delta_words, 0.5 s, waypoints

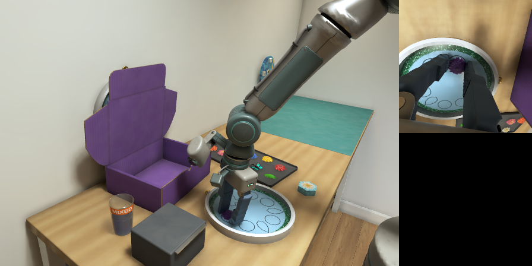R 91 449 596, -7 99 10, -55 -12 82, 34. Base. Camera 1292, 2 37 93, 100 -5 0

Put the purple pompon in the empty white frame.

R right 0 tipaway 0 open 15 B500500500
